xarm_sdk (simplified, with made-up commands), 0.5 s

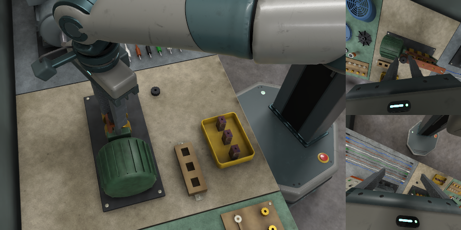R 323 -301 398, 0 0 -100, 0 100 0, 128. L 714 18 194, 0 0 -100, 20 -98 0, 35. Camera 809 380 763, -29 -45 -85, -85 52 2
right.set_servo_cartesian([322.6, -300.8, 398.4, 179.8, -0.2, 179.9])
right.set_gripper_position(850)
left.set_servo_cartesian([714.2, 18.5, 193.7, -179.8, 0.0, 11.4])
left.set_gripper_position(230)

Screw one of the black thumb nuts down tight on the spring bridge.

right.set_servo_cartesian([322.5, -300.6, 398.6, 179.9, -0.1, 179.9])
left.set_servo_cartesian([713.1, 18.2, 194.6, -179.9, 0.1, 81.4])
